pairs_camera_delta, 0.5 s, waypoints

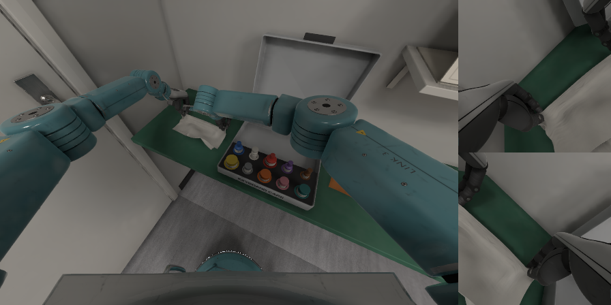R -25 -107 636, 0 59 81, 46 -72 52, 0, tips 11 41 123, 18 50 125, 4 51 124. L -202 -180 691, 0 59 81, -45 72 -53, 0, tips 16 -41 123, 22 -53 125, 4 -51 123. Base. Camera 490, 0 -59 -81

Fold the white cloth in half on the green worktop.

R: position x=+5 y=+0 z=+12 rotation rx=+0.1 ry=+0.1 rz=-0.1 thumb thumb_x=+6 thumb_y=+17 thumb_z=-7 index index_x=+1 index_y=-14 index_z=-6 middle middle_x=+1 middle_y=-5 middle_z=-2 | L: position x=+3 y=-1 z=+10 rotation rx=+0.2 ry=-0.1 rz=+0.1 thumb thumb_x=+1 thumb_y=-17 thumb_z=-7 index index_x=-2 index_y=+14 index_z=-6 middle middle_x=+0 middle_y=+3 middle_z=-1 | base forward=+0 left=+0 turn_left=+0.0
